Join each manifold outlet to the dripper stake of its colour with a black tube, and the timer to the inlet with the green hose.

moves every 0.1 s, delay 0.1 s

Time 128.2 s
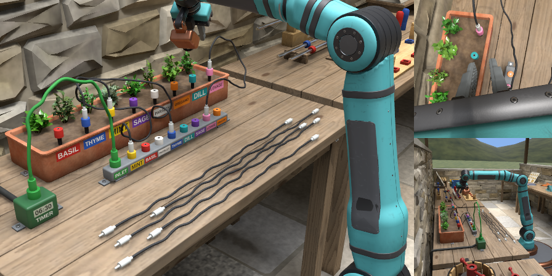C528 R494614630517585550594501467022

R478478437485504505500
R477485434485505505500
R477492433485505505500
R477496432485505506500
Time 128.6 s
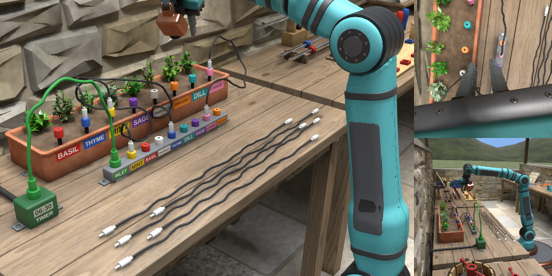C528 R487607608513593534592501462022

R476500431485504506500
R476502431485504506500
R476502431485504506500
R476502430485504507500
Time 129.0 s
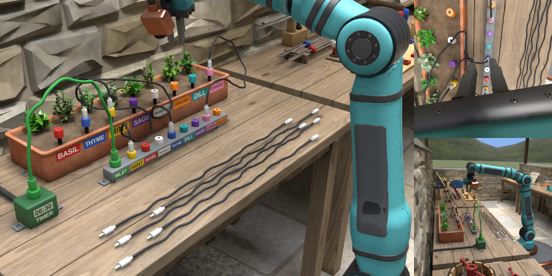C528 R479607584508598518591500458022

R477502430486504507500
R477502431486505507500
R477502431486505507500
R476502431485504508500
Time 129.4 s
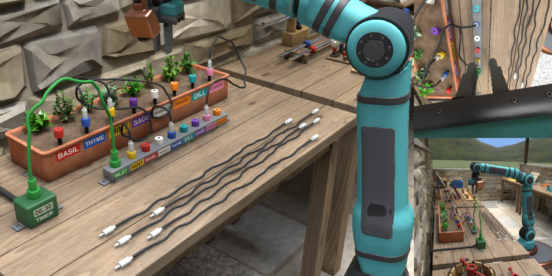C528 R472607560501600503588501453022

R476502431485504508500
R476502431485504508500
R477503431486504508500
R477505431486504508500
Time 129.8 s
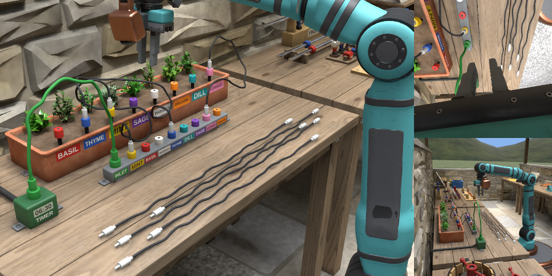C528 R464607536492599487586500449022

R477509432486505509500
R477515433486505509500
R478524437486504509500
R479533440486504509500
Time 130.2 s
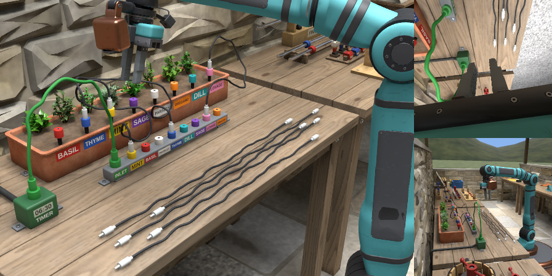C528 R457611513481594473583501444022

R481542447487504509500
R484548452487504509500
R486554459487504509500
R487559465487504509500
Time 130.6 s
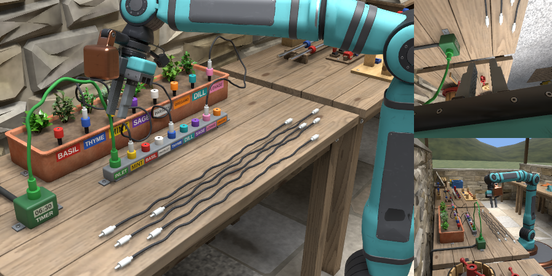C528 R451626496471587460581500441022

R489562469488504509500
R490563472489505509500
R492565475489504509500
R492565478490504508500
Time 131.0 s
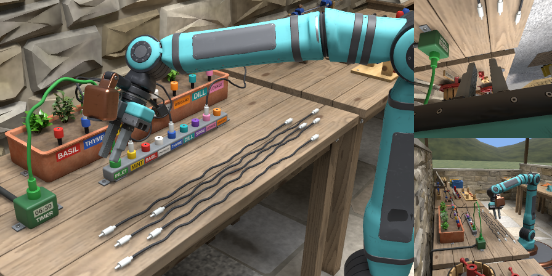C528 R448646485460577451578500437022

R494564484492503506500
R496559490495502504500
R498549496
R499538499499501501500
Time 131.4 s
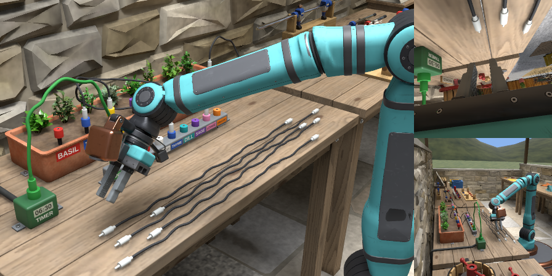C528 R446666480454571447576500435022

R500523500
hold
R500503501
hold
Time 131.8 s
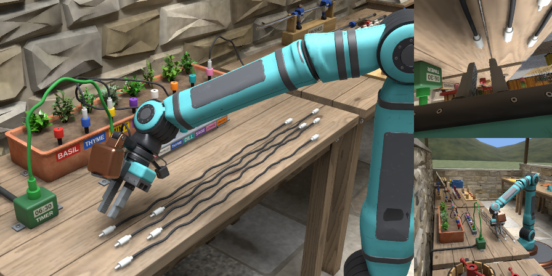C528 R446672480454571447576500435022

hold
hold
hold
R500500502
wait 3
R500508501
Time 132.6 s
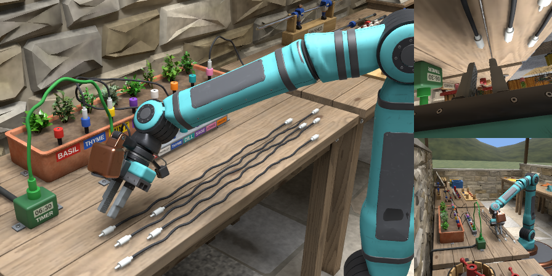C528 R446672481454571447576500435022

R501515501
R501522501499500500500
R501522501
R500521501
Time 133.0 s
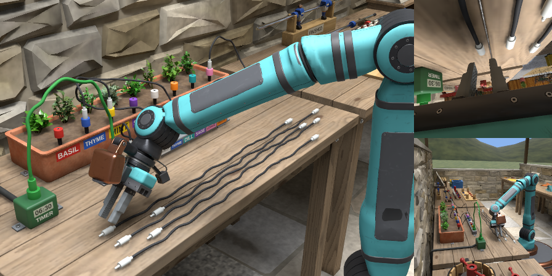C528 R446678481454571446576500435022

R500518501
R500513501
R500509501
hold
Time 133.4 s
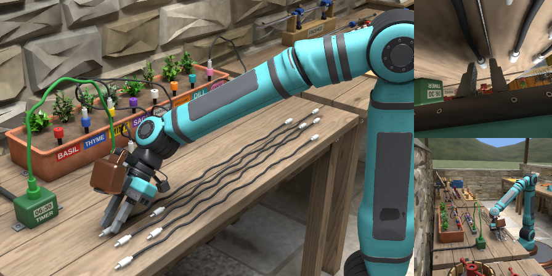C528 R446683481454570446576500435022

hold
hold
R500500501500500500493
hold
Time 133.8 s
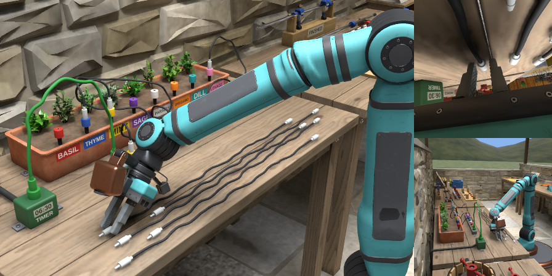C528 R446683481454571446576500435015

hold
hold
R500501501500500500485
hold
hold
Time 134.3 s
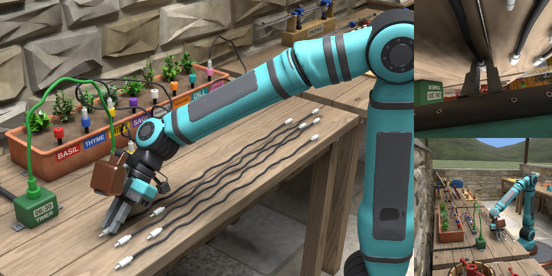C528 R446683481454571446576500435011

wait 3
R500490501
R500477501501499499500
R500460501503497498500
R499450501506495496500
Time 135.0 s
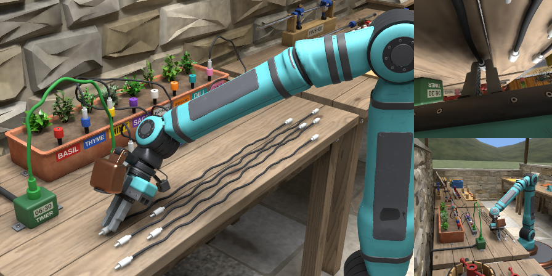C528 R446679481454571447576500435011

R499443501509492493500
R499439501512490490500
R499436501514488489500
R499435502516487489500
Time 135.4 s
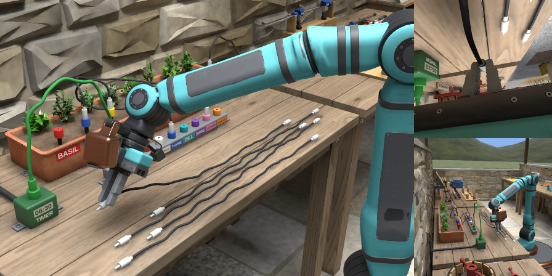C528 R446659480465580451582500442012

R499435503516487490500
R500436506517487490500
R502437513517488491500
R503440522517487492500
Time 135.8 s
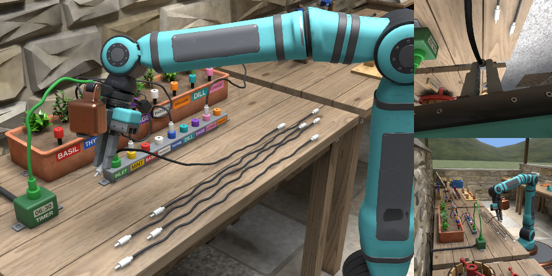C528 R446637481482592464590500456012

R506447535518487492500
R508457547518487493500
R510470557519487493500
R511481563519487494500
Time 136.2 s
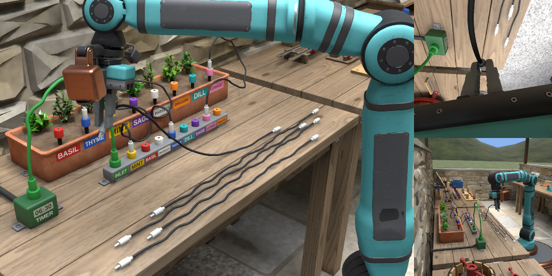C528 R448619493494598483595500470012

R512491566520487495500
R512498567520487496500
R512501568520486496500
R512502568520486497500
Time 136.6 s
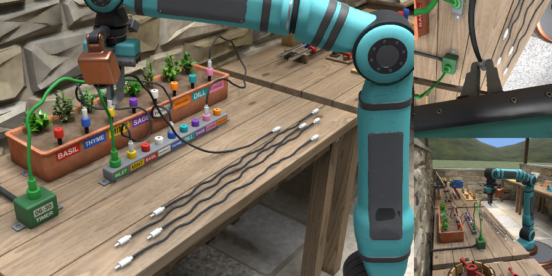C528 R452615515500600505599500484012

R512502568521486498500
R513503568521487499500
R513508567521487500500
R512515565520486501500
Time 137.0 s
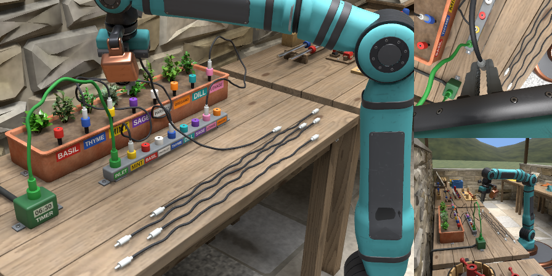C528 R457615537500596528600500500012

R511526561520486502500
R510538554520486502500
R508550543520486503500
R506559530520486504500
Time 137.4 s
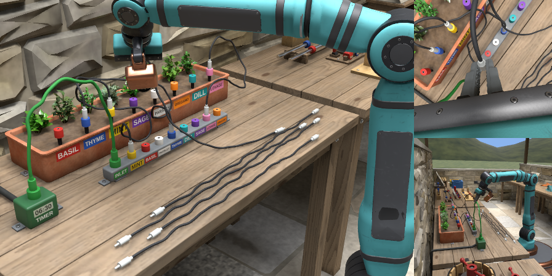C528 R460624557492587549599500516012

R503564518518487504500
R502566509516488504500
R500565503511491503500
R500559501507494503500
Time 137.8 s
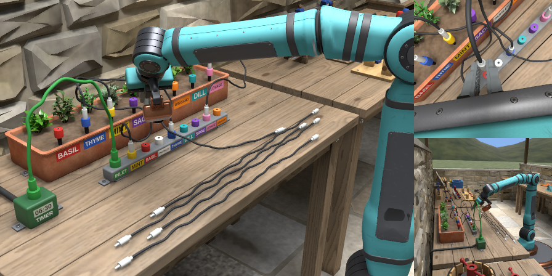C528 R461644563481574565596499529012

R500547500
R500536500
R500521500
R500511500
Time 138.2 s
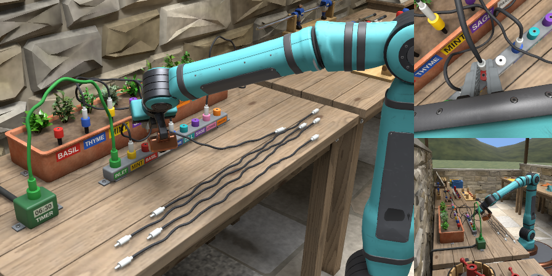C528 R462659563477571567594500533012

hold
hold
hold
hold
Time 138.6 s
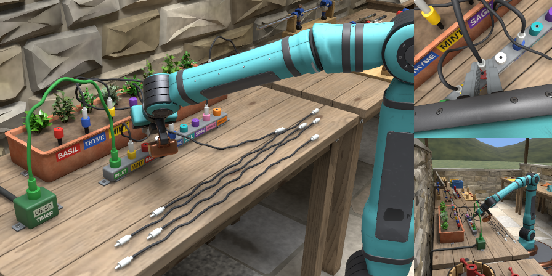C528 R462661563477571567594500533012

hold
hold
hold
hold
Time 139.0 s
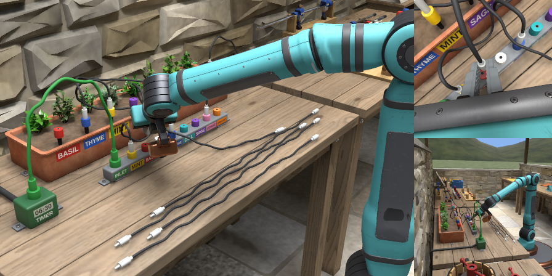C528 R462661563477571567594500533012

hold
R497505499
R495509497
R494512496
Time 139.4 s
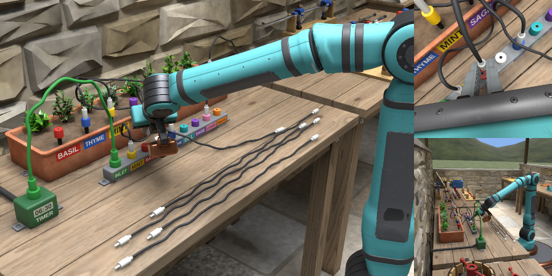C528 R461661563477571567594500533012

R495511497501500500500
R497508498
R498506500
R499505501
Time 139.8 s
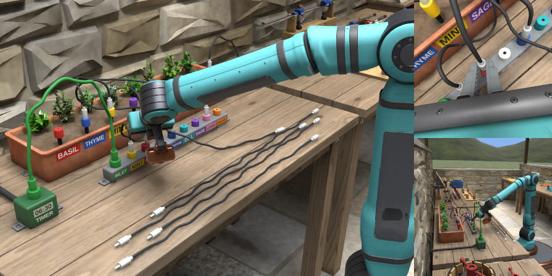C528 R460664561477570567594500533012

R500506501
R500507501499500499500
R500509501
R499512502498500499500
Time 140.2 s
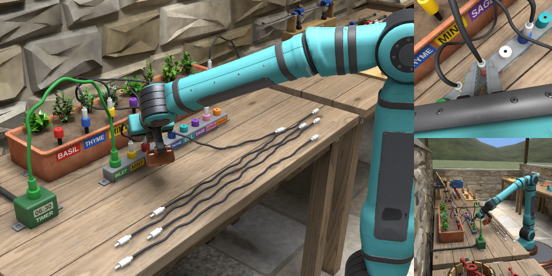C528 R460666561477570567594500533012

R499516503497500499500
R499520504496500499500
R498523505495500498500
R498525505
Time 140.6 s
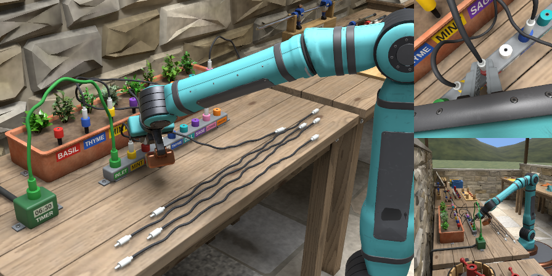C528 R460668562477571566594500533012

R498523505
R498524505495500498500
R498522505
R499512503498500498500
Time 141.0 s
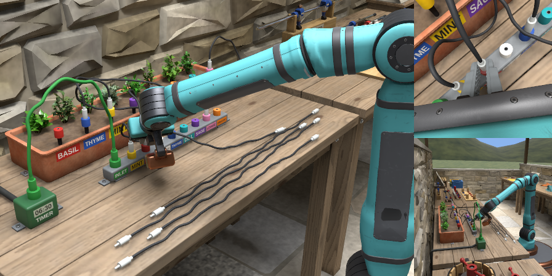C528 R460668561477571566594500533012

R500503501501500499500
R500500500502500500500
R500498500
hold
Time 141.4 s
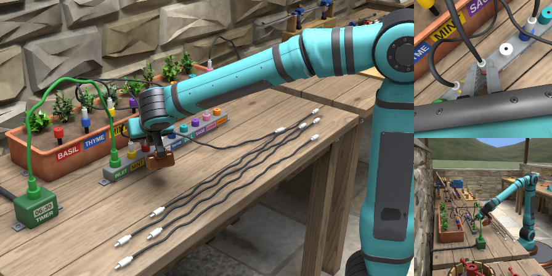C528 R460668561477571567594499533012

hold
R500498500501500500510
hold
hold
hold
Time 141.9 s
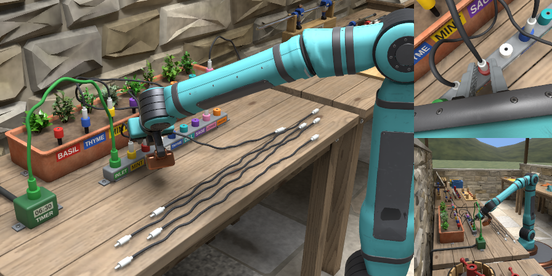C528 R460668561477570568594499533022

R500500500
R503492492
R507481482
R511468470499502502500
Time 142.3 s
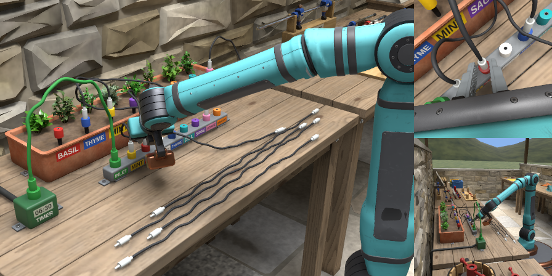C528 R461665559477570568594499533022

R513461462498504504500
R514460460497509509500
R513462462495513513500
R512465467495516516500
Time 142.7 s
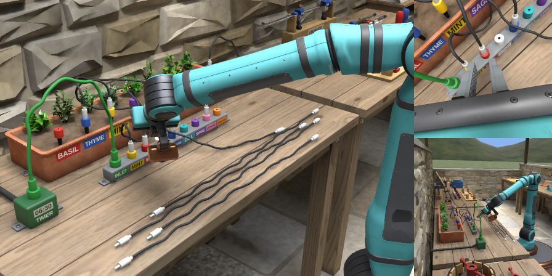C528 R465652545477570568597508525022

R511467472494517516500
R511468476494517516500
R510469480494516516500
R507478487496512511500
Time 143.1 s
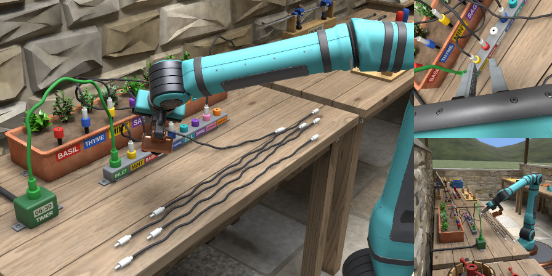C528 R469640536477570568596528504022

R503489494498506506500
hold
hold
hold
R504488497498506506497
